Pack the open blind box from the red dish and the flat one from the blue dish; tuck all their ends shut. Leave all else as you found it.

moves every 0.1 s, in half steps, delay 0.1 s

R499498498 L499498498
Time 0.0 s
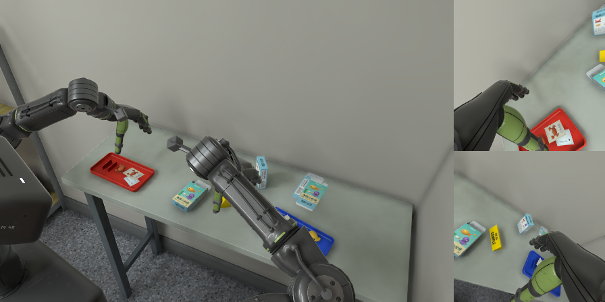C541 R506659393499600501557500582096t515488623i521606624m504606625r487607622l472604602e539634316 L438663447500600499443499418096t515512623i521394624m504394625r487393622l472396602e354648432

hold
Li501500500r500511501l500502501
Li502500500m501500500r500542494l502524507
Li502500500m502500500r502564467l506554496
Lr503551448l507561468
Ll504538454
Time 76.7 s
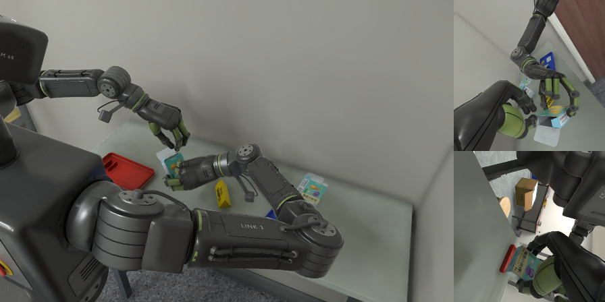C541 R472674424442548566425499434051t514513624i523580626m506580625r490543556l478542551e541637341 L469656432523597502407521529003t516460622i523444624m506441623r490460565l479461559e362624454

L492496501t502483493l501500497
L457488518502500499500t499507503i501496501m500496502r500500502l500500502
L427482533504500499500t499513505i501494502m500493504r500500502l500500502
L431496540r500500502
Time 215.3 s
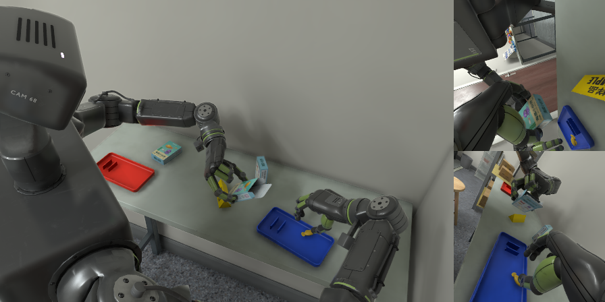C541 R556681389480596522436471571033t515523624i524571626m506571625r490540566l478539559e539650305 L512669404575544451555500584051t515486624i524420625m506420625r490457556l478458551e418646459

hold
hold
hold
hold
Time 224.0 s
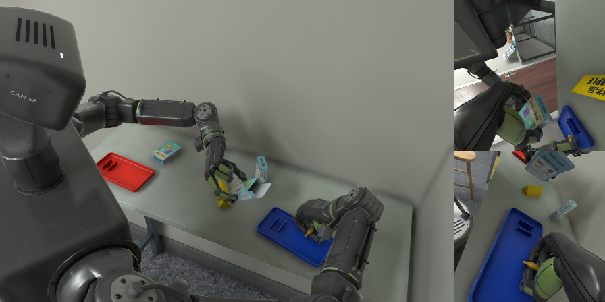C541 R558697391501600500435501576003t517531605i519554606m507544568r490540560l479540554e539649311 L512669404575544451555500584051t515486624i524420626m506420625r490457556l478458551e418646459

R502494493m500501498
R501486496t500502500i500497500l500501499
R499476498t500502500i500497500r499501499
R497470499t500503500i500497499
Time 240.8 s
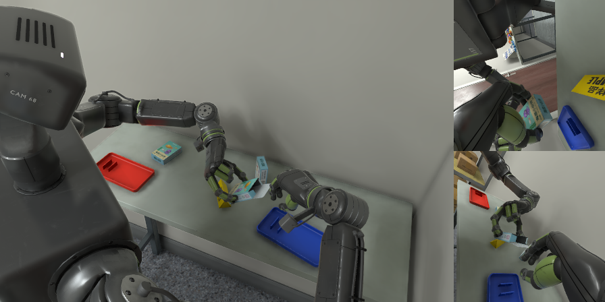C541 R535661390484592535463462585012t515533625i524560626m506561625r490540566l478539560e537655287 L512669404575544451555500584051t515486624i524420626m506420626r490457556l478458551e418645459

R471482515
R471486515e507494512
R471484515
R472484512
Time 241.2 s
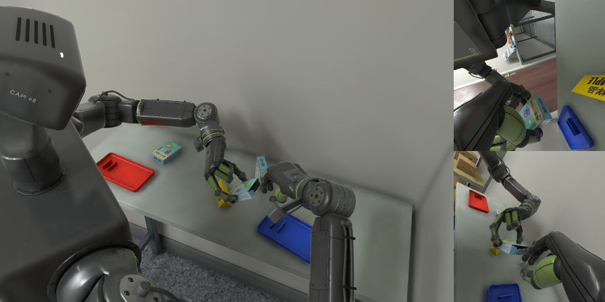C541 R529658393485593534462462585012t515533625i524560626m506561625r490540566l478539560e538654290 L512669404575544451555500584051t515486624i524420626m506420626r490457556l478458551e418646459

R474484511
R478488510502502495500
R479494507503504484500
R479498507498502484500
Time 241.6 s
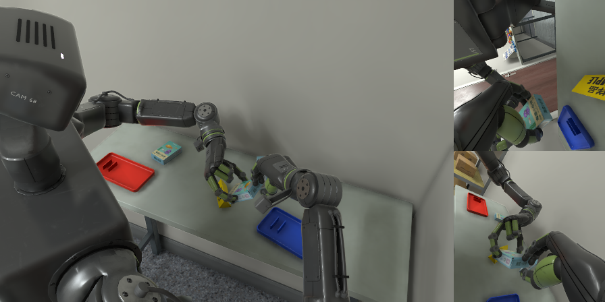C541 R524656396486593535463462585012t515533625i524560626m506561625r490540566l478539560e538653293 L512669404575544451555500584051t515486624i524420626m506420626r490457556l478458551e418646459

R484498508488498490500
R486500507483498489500
R488504507485500482500
R489504504487500481500
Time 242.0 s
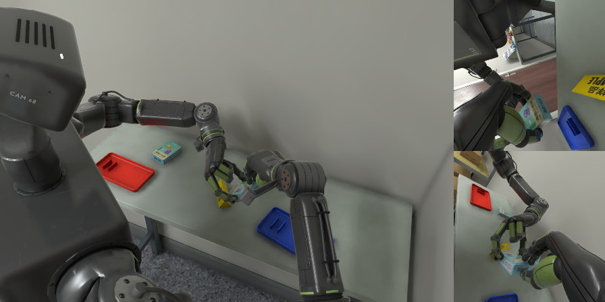C541 R521656398496596529459472587012t515533625i524560626m506561625r490540566l478539560e540650298 L512669404575544451555500584051t515486624i524420626m506420626r490457556l478458551e418646459

R494498502488498490500
R497492499
R501486496504500501500
R504482492511502502500
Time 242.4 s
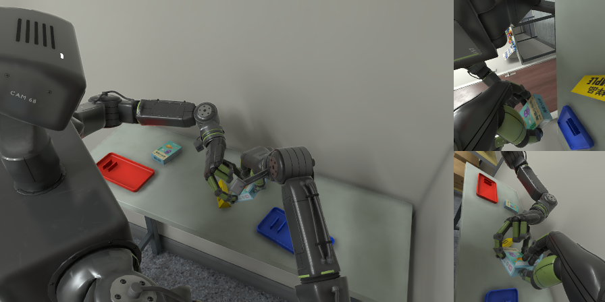C541 R520656399504598520456483588012t515533625i524560626m506560625r490540566l478539560e542647303 L512669404575544451555500584051t515486624i524420626m506420626r490457556l478458551e418646459

R507482491511502502500
R511486490513502500500
R514494486513504495500
R509500488509504495500
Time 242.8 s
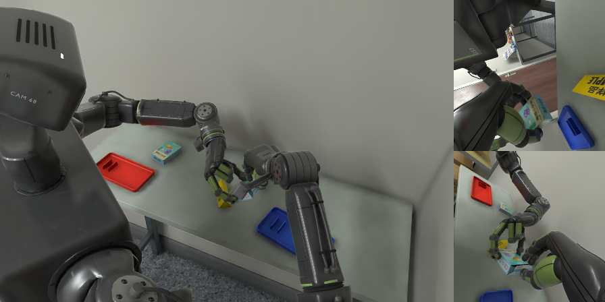C541 R522653398504596529458475587012t515533625i524560626m506561625r490540566l478539560e541648298 L512669404575544451555500584051t515486624i524420626m506420626r490457556l478458551e418646459

R502504495
R496508501502500499500
R496508501
R497506499
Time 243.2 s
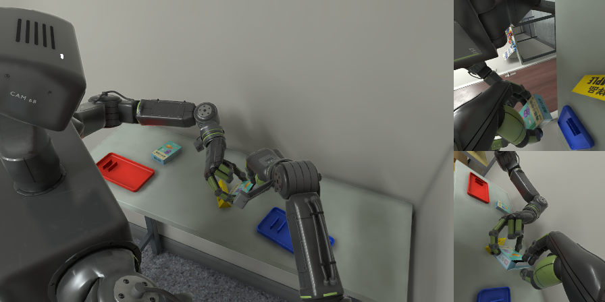C541 R523654397507594533459473587012t515533625i524560626m506561625r490540566l478539560e540650295 L512669404575544451555500584051t515486624i524420626m506420626r490457556l478458551e418646459

R501506496
R502504495
R503504497
R505504496498498507500
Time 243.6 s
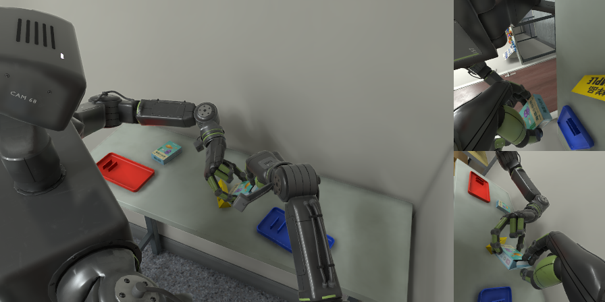C541 R523656396507594533459473587012t515533625i524560626m506561625r490540566l478539560e540650294 L512669404575544451555500584051t515486624i524420626m506420626r490457556l478458551e418646459

R508504497495496521500
R506500498495494527500m500499500
R502498499496494525500
R502496499497494520500
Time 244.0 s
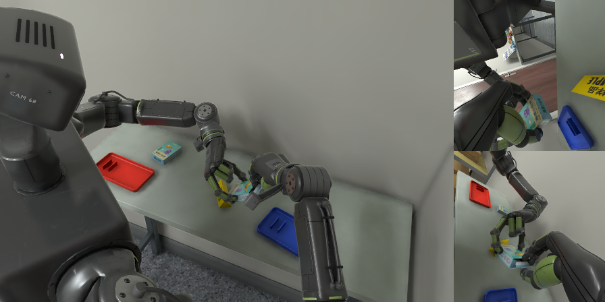C541 R524656396494595531460470586012t515533625i524560626m506561625r490540566l478539560e540651295 L512669404575544451555500584051t515486624i524419626m506420626r490457556l478458551e418646459

R502496499496494518500
R500496500499496515500
R497496499
R496496499503500501500
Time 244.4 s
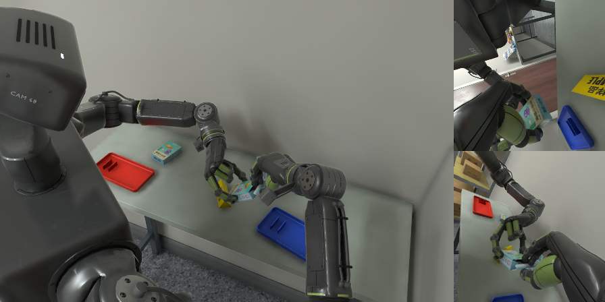C541 R524656396479594528461466585012t515533625i524560626m506560625r490540566l478539560e539652296 L512669404575544451555500584051t515486624i524420626m506420626r490457556l478458551e418646459

hold
hold
hold
hold
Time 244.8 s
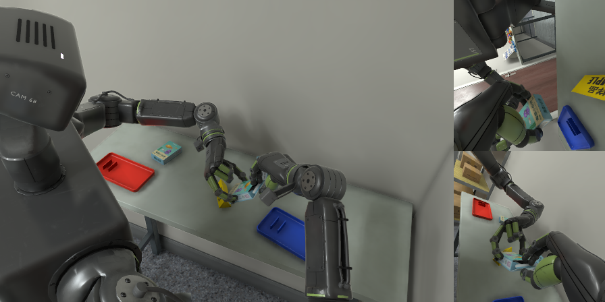C541 R524656397479593529461465585012t515533625i524560626m506560625r490540566l478539560e539652296 L512669404575544451555500584051t515486624i524420626m506420626r490457556l478458551e418646459

R499498498503502501500
R497498497507504502500
R493500498510504503500
R491500499510504503500
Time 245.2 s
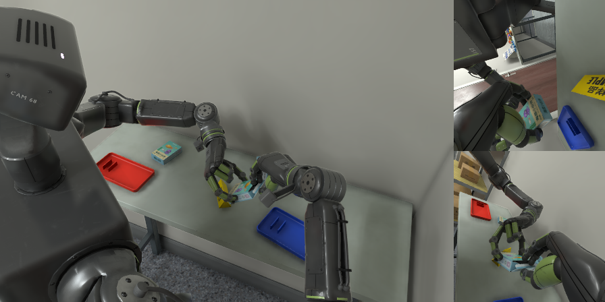C541 R524656397478592531463462585012t515533625i524560626m506560625r490540566l478539560e538653295 L512669404575544451555500584051t515486624i524420626m506420626r490457556l478458551e418646459

hold
R497498499
R498498501502500499500
hold
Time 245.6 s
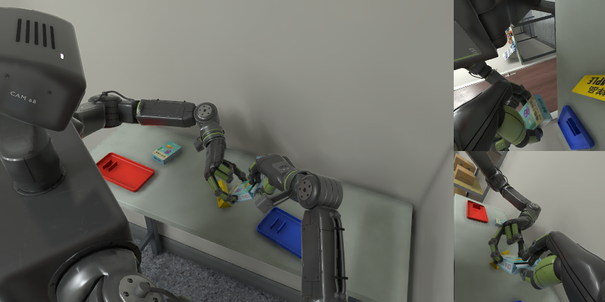C541 R523656397478591536465458584012t515533625i524560626m506560625r490540566l478539560e537655294 L512669404575544451555500584051t515486624i524420626m506420626r490457556l478458551e418646459

hold
hold
hold
hold
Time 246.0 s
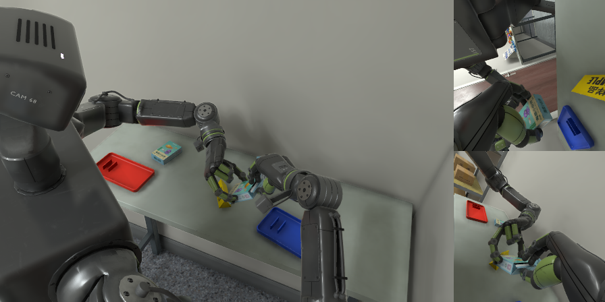C541 R523656397478591536464458583012t515533625i524560626m506560625r490540566l478539560e537655294 L512669404575544451555500584051t515486624i524420626m506420626r490457556l478458551e418646459

R497500499
R496502499503500501500
R494502500504502501500
R494500500504502501500
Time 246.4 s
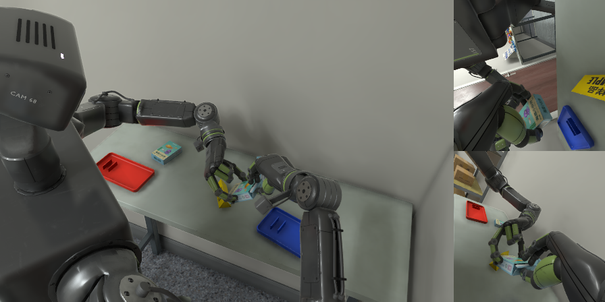C541 R522656397478590537465457583012t515533625i524560626m506560625r490540566l478539560e537656293 L512669404575544451555500584051t515486624i524420626m506420626r490457556l478458551e418646459

R496500499506502500500
R496500499506504500500
R495500498506504500500
R495498498506504498500
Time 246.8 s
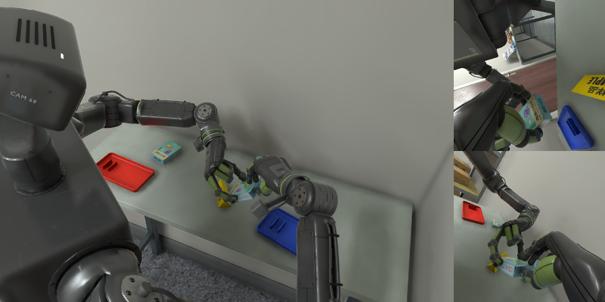C541 R521657398479588542467453582012t515533625i524560626m506560625r490540566l478539560e536657292 L512669404575544451555500584051t515486624i524420626m506420626r490457556l478458551e418646459

R494498500504506488500
R490496502503508478500t501500500
R487494500499506479500
R487496500497502486500
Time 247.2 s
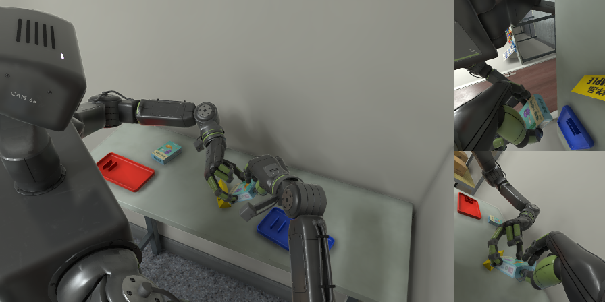C541 R520656398490589545466455582013t514533625i524560626m506560625r490540566l478539560e535658291 L512669404575544451555500584051t515486624i524420626m506420626r490457556l478458551e418646459

R491498499497500492500
R494498496 Lt499483498i499508499
R502492495494498500500
R511484496485494499500t502502499
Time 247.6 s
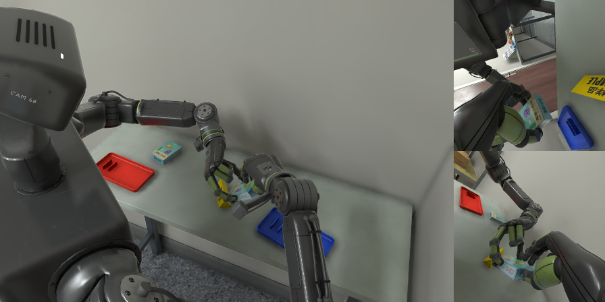C541 R519656398495590542464459584013t514532625i524560626m506560625r490540566l478539560e536656291 L512669404575544451555500584051t515486624i524420626m506420626r490457556l478458551e418646459

R518476502480494497500
R520476508479494495500t500501500
R513484506486496497500t499499501
R504492501495498498500
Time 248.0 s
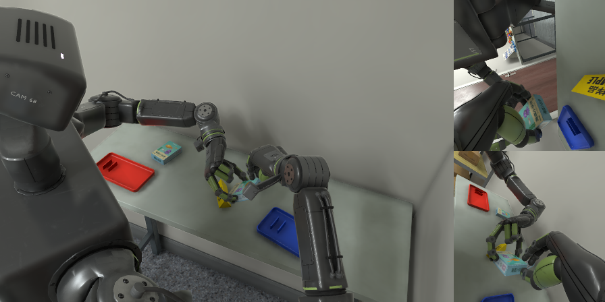C541 R523652399495596529459472587011t516534624i524560626m506560625r490540566l478539560e541649298 L512669404575544451555500584051t514486624i523420626m506420626r490457556l478458551e418646459

R499496496 Lt502483497i499507499m500510497
hold
hold
hold
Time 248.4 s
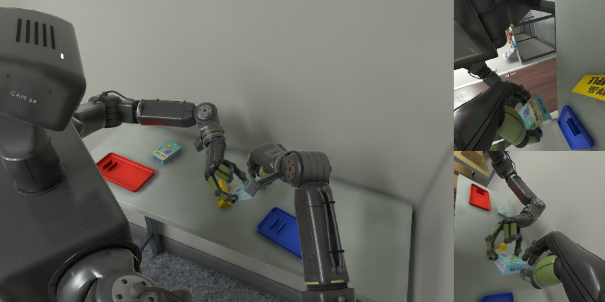C541 R523652398496596528459473587012t515533625i524560626m506560625r490540566l478539560e541648300 L512669404575544451555500584051t515487624i523420626m506421625r490457556l478458551e418646459

hold
hold
R510486488t500494500i500506500m500506500 L487498505504500505500
R523472475t500486500i500514500m500515500 L473496514509500512500
R540460458 L458496524511500519500
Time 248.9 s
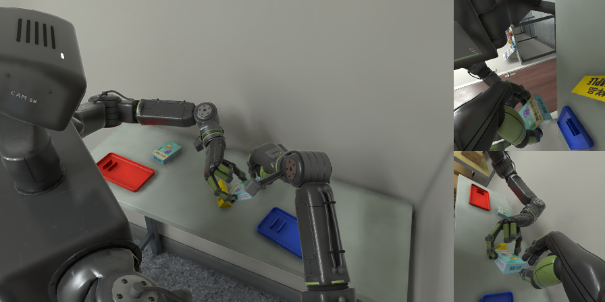C541 R524651398496596528459473587014t515532625i524561626m506561625r490540566l478539560e542647299 L511669405574546451555500584051t515487624i523420626m506421625r490457556l478458551e417645459

R550454444 L445500530516500526500e472460517
R542464451 L440502534517500530500e469458515
R525478468 L440502534517500530500e472464512
R512490485 L440506534517500528500
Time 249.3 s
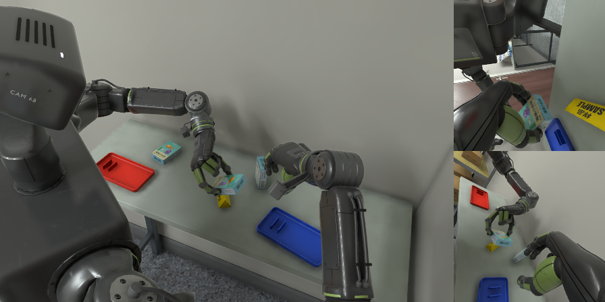C541 R534643388496596528459473587040t515519625i524574626m506575625r490540566l478539560e543642291 L500670412565563457555501584051t515487624i523420626m506421625r490457556l478458551e411637462

L440510534517500528500
L440512534517500530500
L442516534517500530500
L445522530517500530500
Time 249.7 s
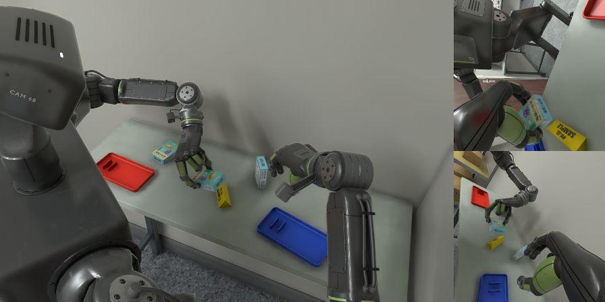C541 R535642386496596528459473587041t515519625i524574626m506575625r490540566l478539560e544642290 L486673420549581467554502584051t515487624i523420626m506421625r490457556l478458551e405632464

L447528530517500528500
L449544529512500521500
L452556526506500511500
L467550516504500505500e482500498
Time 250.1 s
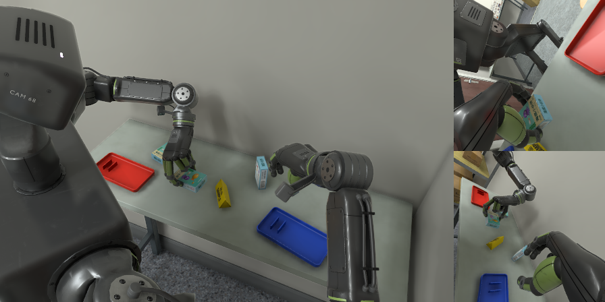C541 R535642386496596528459473587041t515519625i524574626m506575625r490540566l478539560e544642290 L474681428532592477554503584051t515487624i523420626m506421625r490457556l478458551e401630464

L486536507
L498516501
L501504496
hold
